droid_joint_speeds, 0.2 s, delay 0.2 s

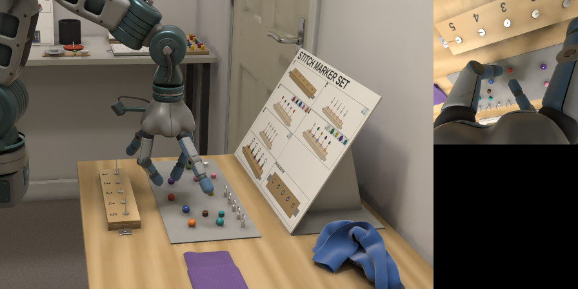R joints 68 -53 9 115 0 56 -41, 447 -237 63, 0 0 -100, 89 45 0, 22, tips 0 -20 157, 124 0 138, 0 21 157, -124 0 138. Torso joints 468. Base. Camera 204 -1452 580, 26 90 -34, 97 -26 4

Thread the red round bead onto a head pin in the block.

[-0.07, 0.02, 0.07, -0.01, 0.02, -0.05, 0.15, 0.86, 0.000, 0.000, 0.000, 0.007, 0.000, -0.001, 0.000, 0.000, 0.000, 0.000, 0.000, 0.000, 0.000, 0.000, 0.000, 0.00]
